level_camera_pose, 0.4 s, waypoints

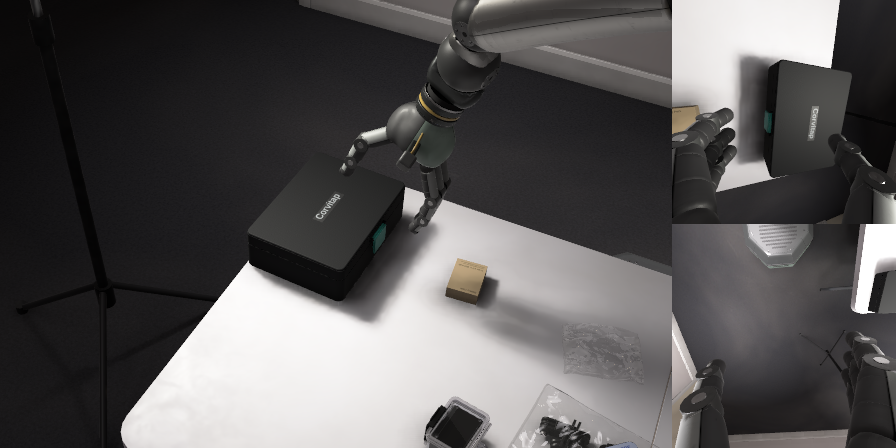R 202 485 1409, 0 100 0, -44 0 -90, 126, tips 0 -75 145, 23 74 147, 0 74 147, -23 74 147. L 90 797 895, -37 93 1, -83 -34 43, 104, tips 0 59 146, 23 -62 146, 0 -62 146, -23 -62 146. Camera 943, 2 69 72, 100 -3 0
R550621602500600500456500410126t500500500i500500500m500500500r500500500 L522699474463593501417466543104t500500500i500500500m500500500r500500500

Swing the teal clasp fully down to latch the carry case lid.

L526694472461592497416465543108t500504499
